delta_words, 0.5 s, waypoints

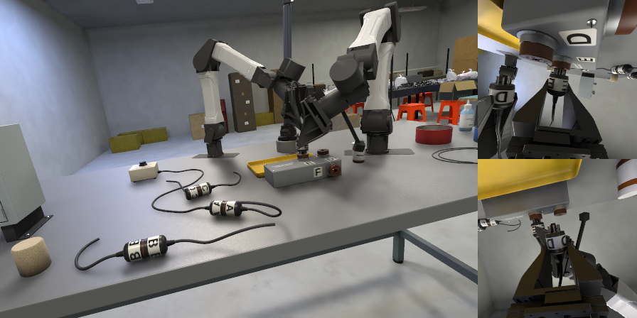R 182 125 745, 21 42 -88, 97 1 24, 31. L 153 155 669, -83 48 27, -32 -2 -95, 31. Camera 250, -3 26 97, 99 12 0

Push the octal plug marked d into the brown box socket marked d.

R right 0 close 10 L down 3 tipaway 0 close 10
